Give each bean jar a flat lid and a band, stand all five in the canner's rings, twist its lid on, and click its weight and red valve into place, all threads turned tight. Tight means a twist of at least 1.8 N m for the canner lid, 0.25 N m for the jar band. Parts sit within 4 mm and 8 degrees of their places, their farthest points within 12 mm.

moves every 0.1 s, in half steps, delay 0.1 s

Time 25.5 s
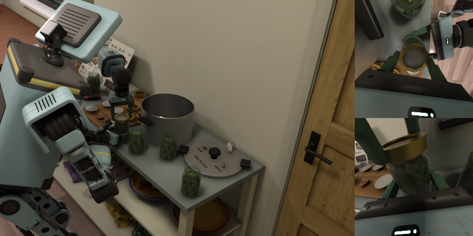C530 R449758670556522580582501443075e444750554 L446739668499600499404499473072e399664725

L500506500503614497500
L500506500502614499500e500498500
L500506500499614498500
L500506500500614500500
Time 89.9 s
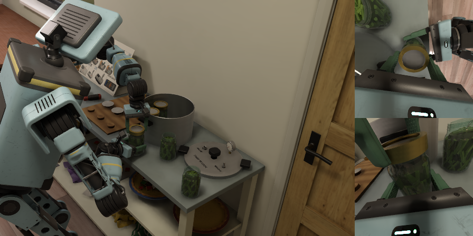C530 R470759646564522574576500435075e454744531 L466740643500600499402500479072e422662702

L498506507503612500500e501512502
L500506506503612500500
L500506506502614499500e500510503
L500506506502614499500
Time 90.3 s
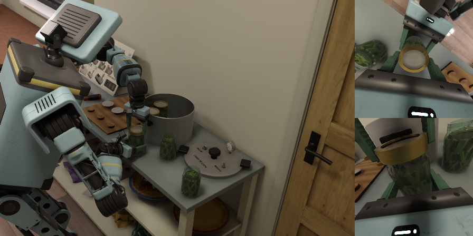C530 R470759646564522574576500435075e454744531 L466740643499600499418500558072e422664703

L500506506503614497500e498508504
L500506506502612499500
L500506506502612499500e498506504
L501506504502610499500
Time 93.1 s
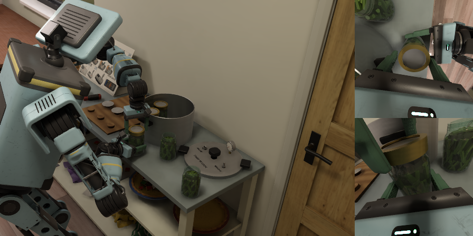C530 R470759646564522574576500435075e454745531 L466741644500600500412500453082e422662702

hold
L500500500498500501481
hold
hold
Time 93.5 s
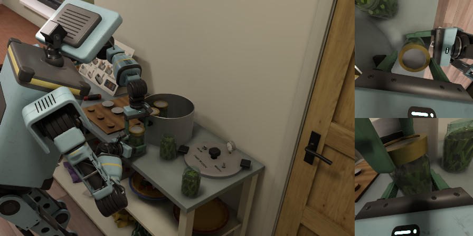C530 R470759646564522574576500435075e454744531 L466741644500600500415499448078e422662702

hold
hold
hold
L500500500502530499500
L500500500502560499500
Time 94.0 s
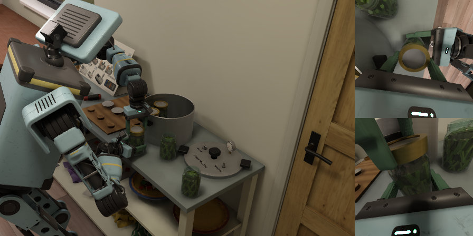C530 R470759646564522574576500435075e454744531 L466741644499600499413499450072e422662702

L500500500502580499500e502504499
L500500500503590500500
L500500500503596500500
L500500500500598500500e500508503
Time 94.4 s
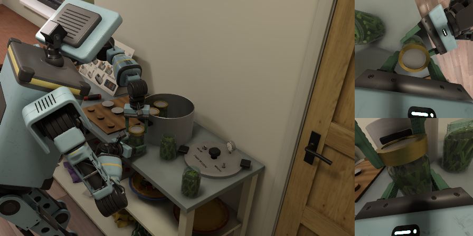C530 R470759646564521574576500435075e454744530 L466741644499600500400499509072e422663702

L498502501500598500500
L497500500500598500500e502504499
L497500500502598499500
L497500500501598502500
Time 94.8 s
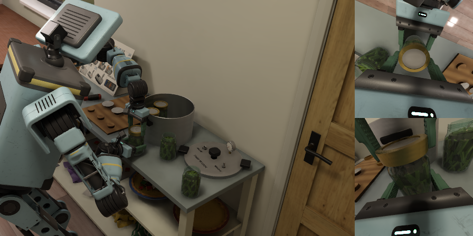C530 R470759646564521574576499435075e454745531 L466741644500600500432500573072e422665703

L498502501501598502500e500502500
L497502503500598500500
L497500503500598500500
L497500503501596502500
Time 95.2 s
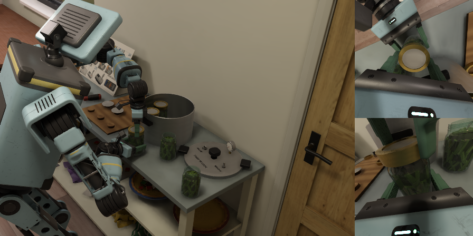C530 R470759646564522574576499435075e454744531 L466741643500600499498501600072e422666703

L497500503501586502500e500500500
L498500504500572500500
L498500504502554499500
L498500507503542500500
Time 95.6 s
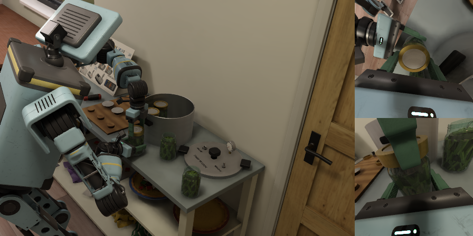C530 R470759646565522573575499434075e454744531 L466741643499600499553501585072e422667703

L498500507503530500500
hold
hold
R497500500503492500511
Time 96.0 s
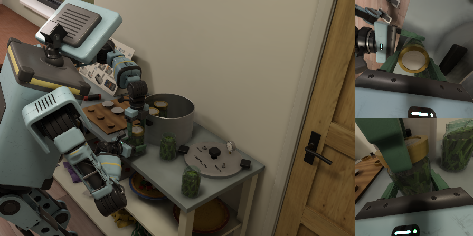C530 R470759646566522572574500433075e453745532 L466741643499600499563501577073e422668703

hold
hold
hold
L501496502500496500500
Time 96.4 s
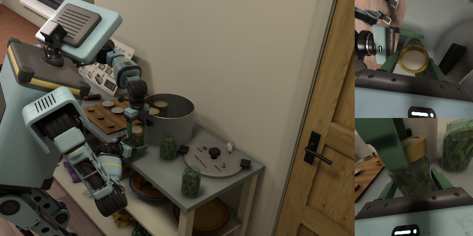C530 R470759645564522574576500434086e454745531 L466741644499600500566501575073e422668704

L501476502500486500500
L500448500500472500500
L500414497502452499500e492446499
L500390497502436499500e487430498
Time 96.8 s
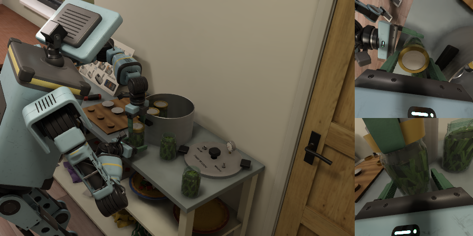C530 R470759646563522574576500435086e454744530 L466735644499600500554501584073e421665704

L500378500499428498500e485430497
R497500500500500500484 L501382502499426498500e482432497
R489496502 L509388508500426500500e484434487
R474492507500496500500 L521394516500426500500e485442486
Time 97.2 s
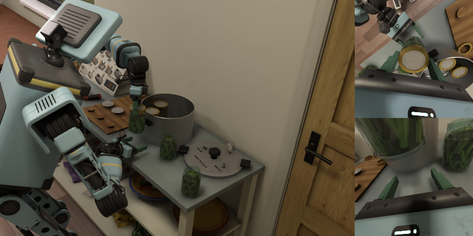C530 R470758646563521574576500435079e454745530 L466710644499600500503500600073e418651703

R455494509500494500500 L536422527500424500500e493462485
R445486516500492500500 L551444538500426497500e497470484
R436486518500490500500 L557472546502426499500e503484485
R439486515500492500516 L557488548500426500500e510496484
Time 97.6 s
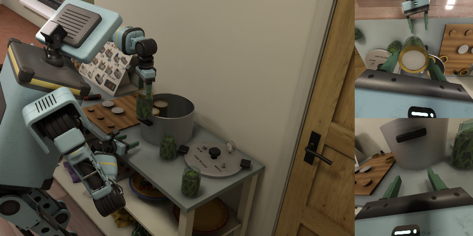C530 R460756648560521577579500439070e452746532 L475695651499600500449500586073e416642700

R449492512500494500500 L559498547500426500500e513502481
R465492509500496500500 L559498547500426500500e517506477
R483494504 L560494546502426499500e518508474
R493500501500498500500 L556498544500430500500e525510468
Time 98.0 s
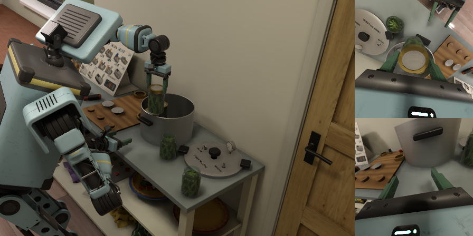C530 R450754651556522580582500442086e449748536 L488695661499600500411499545073e419642696

R500500500 L547498536500442500500e521508469
L532498525502458499500
L516496513502478499500
hold
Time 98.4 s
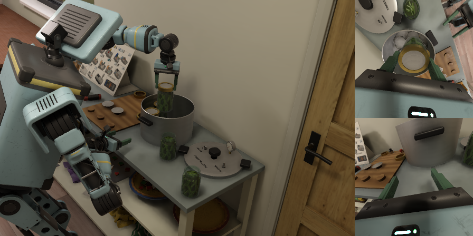C530 R450754651556522580582500443086e449748536 L497695668499600500400499508073e424644690

hold
hold
L500516500
L502542499
L502572499
